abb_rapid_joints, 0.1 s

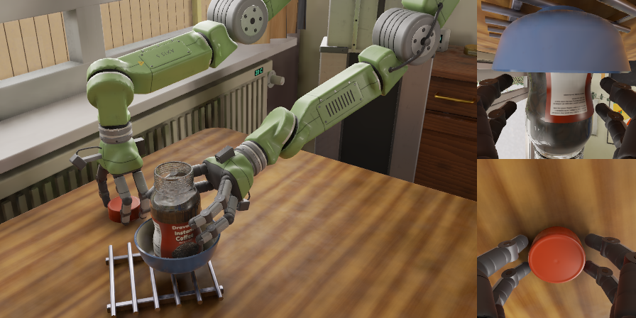R joints 37 1 48 32 150 98 -117, 445 -468 787, 0 0 -100, -64 -77 0, 65, tips 19 -40 146, 18 41 146, -18 40 146, -18 -40 146. L joints -50 37 -12 44 -103 -17 26, 583 -303 876, 78 -55 -29, 58 82 1, 101, tips 18 58 146, 18 -59 147, -18 -58 147, -18 58 147. Torso joints 785. Camera 1253 -44 1319, -88 -21 -44, -23 97 0
T_ROB_R: MoveAbsJ [36.5,1.4,47.8,32.4,150.4,97.7,-116.7], vmax, fine, tool0;
T_ROB_R: g_MoveTo 64.7;
T_ROB_R: Set_thumb [19.0,-40.0,145.7];
T_ROB_R: Set_index [18.4,40.7,146.1];
T_ROB_R: Set_middle [-18.4,40.3,146.2];
T_ROB_R: Set_ring [-18.4,-40.2,146.4];
T_ROB_L: MoveAbsJ [-49.8,36.7,-12.3,43.6,-102.9,-16.9,25.7], vmax, fine, tool0;
T_ROB_L: g_MoveTo 100.7;
T_ROB_L: Set_thumb [18.0,58.1,146.2];
T_ROB_L: Set_index [18.4,-58.6,146.8];
T_ROB_L: Set_middle [-18.4,-58.3,146.8];
T_ROB_L: Set_ring [-18.4,58.5,146.9];
Set_torso [785.4];

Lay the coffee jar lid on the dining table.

T_ROB_R: g_MoveTo 68.1;
T_ROB_R: Set_thumb [18.0,-42.0,146.7];
T_ROB_R: Set_index [18.4,42.1,146.1];
T_ROB_R: Set_middle [-18.4,42.3,146.2];
T_ROB_R: Set_ring [-18.4,-42.2,146.4];
T_ROB_L: g_MoveTo 101.5;
T_ROB_L: Set_thumb [18.0,58.9,146.1];
T_ROB_L: Set_middle [-18.4,-58.6,146.5];
T_ROB_L: Set_ring [-18.4,58.4,146.9];
